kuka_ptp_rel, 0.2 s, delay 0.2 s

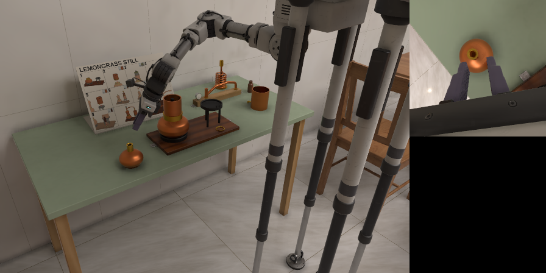R joints -3 93 -104 115 59 -63 -109, 518 469 886, 26 41 -88, 85 -53 0, 28. Torso joints 680. Base. Camera -475 978 1493, 65 -55 -52, -64 -77 1

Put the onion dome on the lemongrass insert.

PTP_REL {A1 -0.23, A2 -0.01, A3 0.04, A4 -0.35, A5 0.55, A6 0.01, A7 -0.41}
